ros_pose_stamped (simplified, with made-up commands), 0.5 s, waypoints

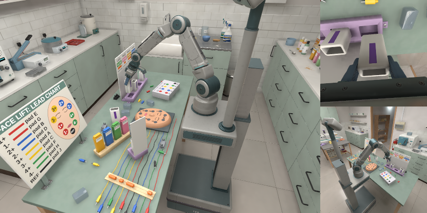R 634 -132 161, 40 0 -91, -1 100 0, 58. Base. Camera 61 1022 831, 22 -78 -58, -96 -27 -1
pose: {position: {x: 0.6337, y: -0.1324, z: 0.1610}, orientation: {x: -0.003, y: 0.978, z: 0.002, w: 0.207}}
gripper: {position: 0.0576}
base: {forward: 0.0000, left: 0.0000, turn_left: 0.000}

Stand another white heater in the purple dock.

pose: {position: {x: 0.6309, y: -0.1436, z: 0.1338}, orientation: {x: -0.003, y: 0.978, z: 0.000, w: 0.207}}
gripper: {position: 0.0474}
base: {forward: -0.0001, left: 0.0000, turn_left: 0.000}
